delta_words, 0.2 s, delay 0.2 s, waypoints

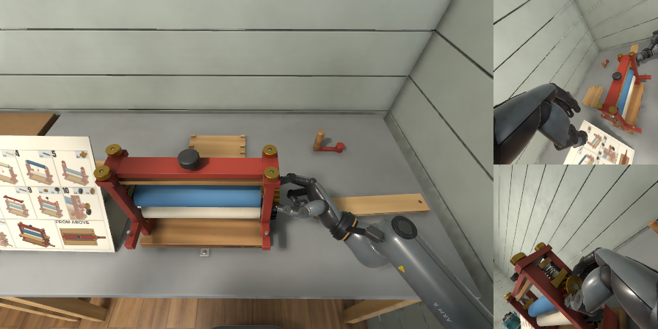R 73 450 280, -100 0 1, 1 -17 99, 34, tips 16 21 123, 26 71 125, 6 72 124, -14 43 56. L -351 164 248, 1 100 1, -57 1 -82, 37, tips 17 -20 124, 26 -74 125, 6 -74 125, -13 -40 67. Base. Head 0 50. Camera 611, 0 77 64, 100 0 0

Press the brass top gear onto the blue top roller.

R left 1 up 1 near 1 ccw 1 close 15t502511498i500494499m500494498r500500500 L right 1 up 1 near 1 tipaway 0 open 1t501500500i500500500m500500500r500499499 B500500499 E501499
